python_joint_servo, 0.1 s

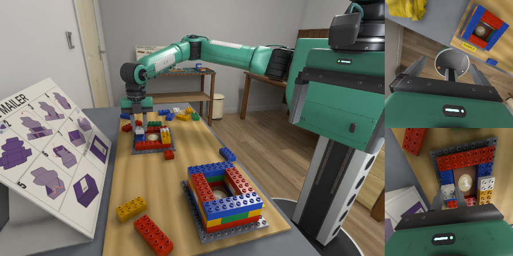R joints 105 58 -115 90 -82 78 -42, 622 -420 67, 0 0 -100, -95 32 0, 30. L joints 108 40 -83 118 -69 100 -99, 455 133 259, 0 0 -100, 0 -100 0, 110. Torso joints 521. Base. Camera 799 264 389, -47 -77 -42, -86 51 3
right.servo_j([1.830, 1.012, -2.001, 1.569, -1.436, 1.365, -0.729])
right.gripper.move(0.030)
left.servo_j([1.878, 0.692, -1.443, 2.059, -1.207, 1.740, -1.728])
left.gripper.move(0.110)
torso.move(0.521)
base.move(0.000, 0.000, 0.000)

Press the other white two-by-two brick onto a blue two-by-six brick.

right.servo_j([1.827, 1.011, -2.001, 1.569, -1.437, 1.361, -0.727])
right.gripper.move(0.000)
